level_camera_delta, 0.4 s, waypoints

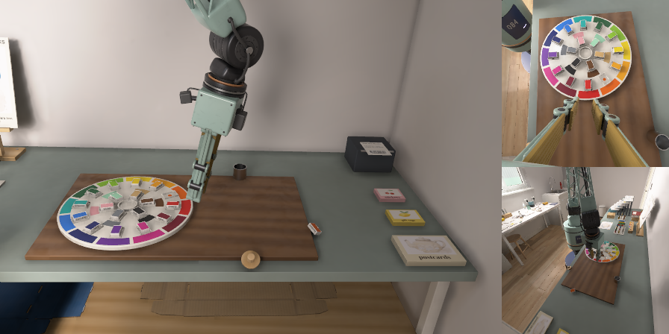R -101 479 842, -23 97 -2, 15 5 99, 35. Base. Camera 566, 2 45 89, 100 -5 0

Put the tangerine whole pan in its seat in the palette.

R645501477510463514500 B500500500
